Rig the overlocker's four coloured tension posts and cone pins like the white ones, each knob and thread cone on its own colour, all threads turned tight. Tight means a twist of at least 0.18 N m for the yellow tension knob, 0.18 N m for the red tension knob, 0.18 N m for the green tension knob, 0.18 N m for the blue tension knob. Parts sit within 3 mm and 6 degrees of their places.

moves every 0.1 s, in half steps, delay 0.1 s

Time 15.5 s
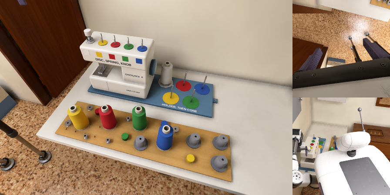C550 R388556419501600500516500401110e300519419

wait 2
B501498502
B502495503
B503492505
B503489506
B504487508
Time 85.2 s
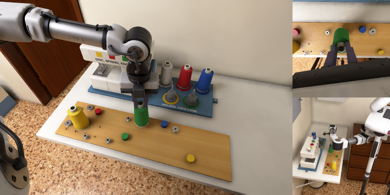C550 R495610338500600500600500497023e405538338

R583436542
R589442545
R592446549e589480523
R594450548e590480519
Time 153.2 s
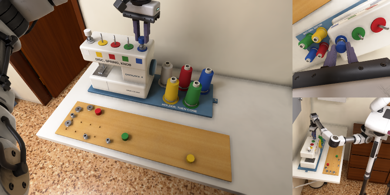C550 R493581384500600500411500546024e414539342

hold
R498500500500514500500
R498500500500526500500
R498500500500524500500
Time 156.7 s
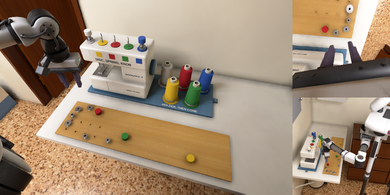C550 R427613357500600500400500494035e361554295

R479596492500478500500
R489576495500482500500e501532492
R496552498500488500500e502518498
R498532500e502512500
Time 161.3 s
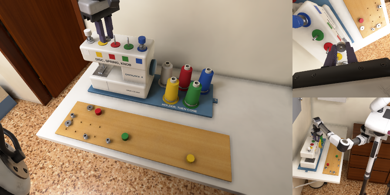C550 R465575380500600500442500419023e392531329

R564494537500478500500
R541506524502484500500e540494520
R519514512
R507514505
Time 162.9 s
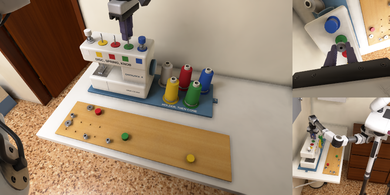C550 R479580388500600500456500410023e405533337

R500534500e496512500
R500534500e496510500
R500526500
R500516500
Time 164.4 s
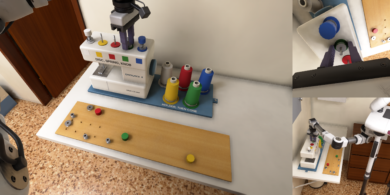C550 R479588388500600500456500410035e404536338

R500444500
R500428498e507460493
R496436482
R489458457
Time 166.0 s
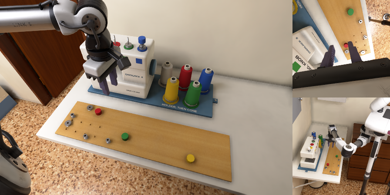C550 R467600341500600500456500410035e379540320

R500516498
R500506500
hold
hold
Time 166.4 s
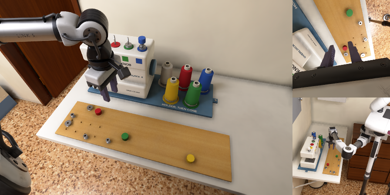C550 R467605340500600500456500410035e379543320

hold
B497499500
B490497500
B485495500
B487495500
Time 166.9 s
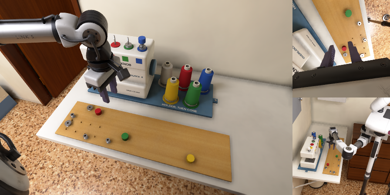C550 R466605338500600500456500410035e378543318

hold
hold
hold
hold
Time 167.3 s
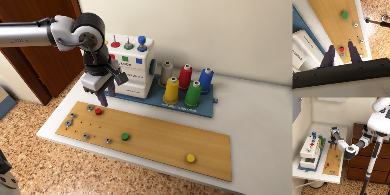C550 R466605335500600500456500410035e377543315

hold
hold
R500500500
R500494498
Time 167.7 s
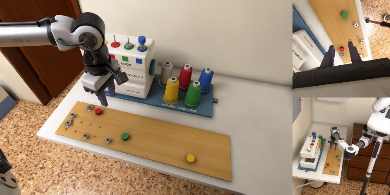C550 R466605335500600500456500410035e377543315

R500490496
R497500490500492500500
R494516485500484500500
R493532475500472500500
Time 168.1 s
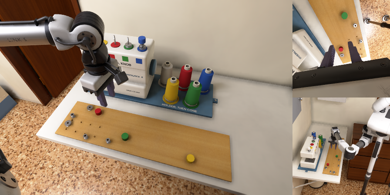C550 R465605334500600500461500408035e377543314

R493544469500464502500
R490554465500460500500
R490560465500460500497
R490562465500460500500e487528489
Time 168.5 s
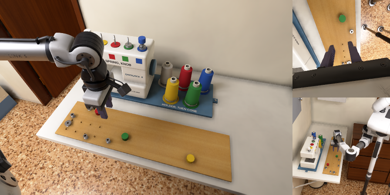C550 R464613328500600500483500401035e375546313

R490562465500462500500e491528491
R490562465500462500497e491532491
R493558469500460500500
R493552475500460500497
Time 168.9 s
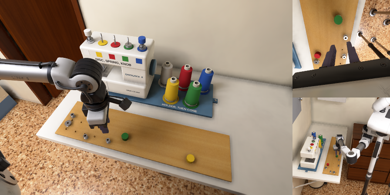C550 R462626321500600500510500400029e373552311

R494540485500462500500
R497528490500468500500
R500520496500476500500
R500514500
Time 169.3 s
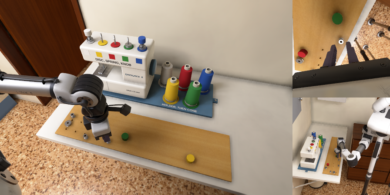C550 R461634317500600500534500406026e372559309

R498510500500496502500
hold
R500500500500500500500
hold
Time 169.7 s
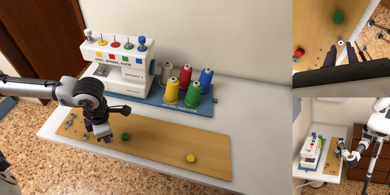C550 R461635317500600500537500407026e372560309

hold
R500516502
R500530502
R500540502
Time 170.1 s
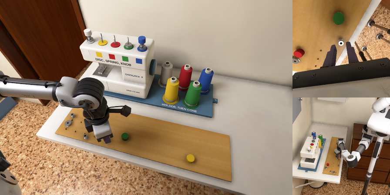C550 R461637318500600500537500407026e372561309

R500538500500500500497
R500528500
R500514500
hold
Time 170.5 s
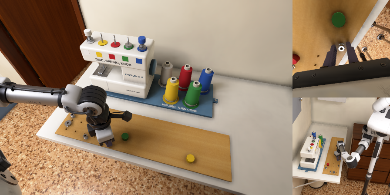C550 R461644318500600500537500407025e373565309

R500500500500500500497
hold
R500500500500500500497
hold
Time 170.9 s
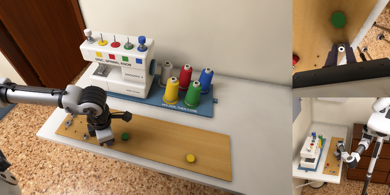C550 R461644318500600500537500407017e373565309

R500500500500500500497
hold
R500500500500500500497
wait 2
R500480500
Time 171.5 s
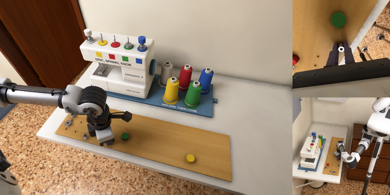C550 R461644318500600500537500407015e373565309

R500456502
R503428512500494500500
R506412523500488500500
R510404537500482500500e507448513
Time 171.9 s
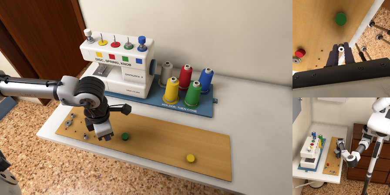C550 R461634319500600500540500408015e373561309

R513406551500476500500
R518410560500472500500
R519414568500472500500
R522418572500472500500
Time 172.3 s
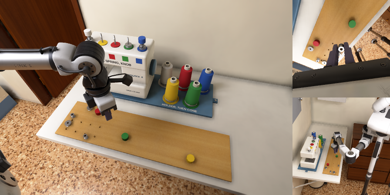C550 R464615330500600500555500416015e375552313

R522422576500472500500
R523426580500472500500e535456530
R523428582502472500500
R523432584502472500500
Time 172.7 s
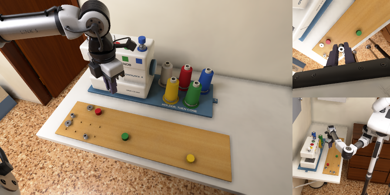C550 R468599345500600499570500428015e381545319

R525434584502472500500
R525436588500472500500
R526438590500472500500e552466531
R524440590500472500500e553466529
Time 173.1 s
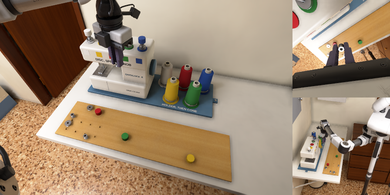C550 R473586363500600499583500444015e390538325

R524444590502472500500e559464528
R525450588502472500500
R523456582502472500500
R517474565502476500500
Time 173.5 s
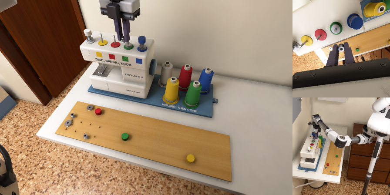C550 R478575381500600499592500461015e402531331

R511490543502484500500
R506506521502492500500
R501512508
R500510500
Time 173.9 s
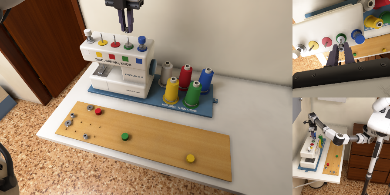C550 R480574388500600500596500471015e409530334

hold
hold
hold
R500512498
R498522498e494504499
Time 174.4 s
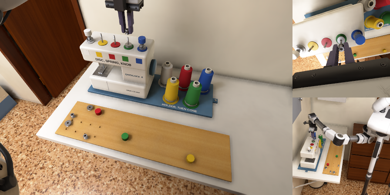C550 R480575388500600500596500471015e409531334

R498526498
R498522500
R500528500
R500534500
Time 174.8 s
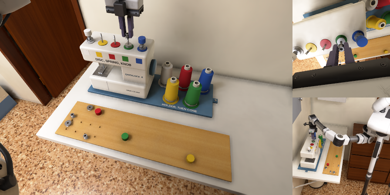C550 R480579388500600500596500470015e408532334

R500530500
R500520500
hold
R500504500
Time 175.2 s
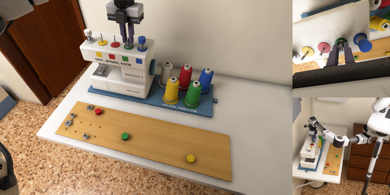C550 R480585388500600500596500470015e407535335

hold
hold
R500500500500500500511
hold
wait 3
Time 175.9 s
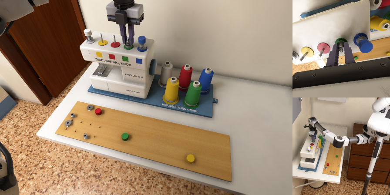C550 R480585388500600500596500470022e407535335

hold
R500488500
R500466498
R499448490500496500500e501470494
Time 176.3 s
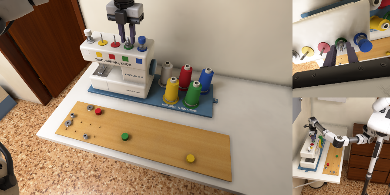C550 R479583388500600500596500470026e407535335

R499444472500490500500e493462487
R497466448500482500500
R496502422500474500500
R494538408498468500500
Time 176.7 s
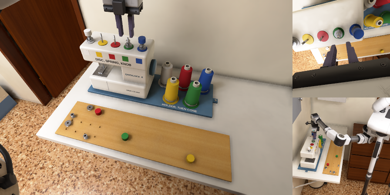C550 R479575381500600501598500479026e405529332

R496562404498466500500e453512477
R494574408498466500500
R495580410500466500500
R495582414500466500511
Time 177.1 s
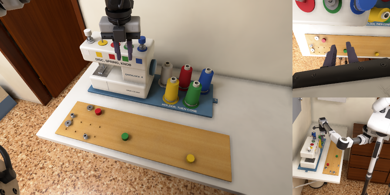C550 R478589360500600501600500505026e394533327

R495584416498468500500e475524489
R496586420498468500500e481524492
R496586420500466500500e483526494
R496588422500466500500e488532497
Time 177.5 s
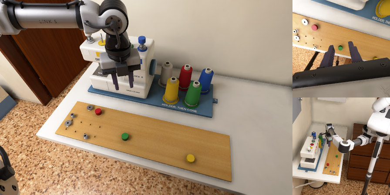C550 R478604345500600500597500525037e390536325

R496588424500466500500
R496590426498466500500
R496588428500466500500
R496578440500470500500
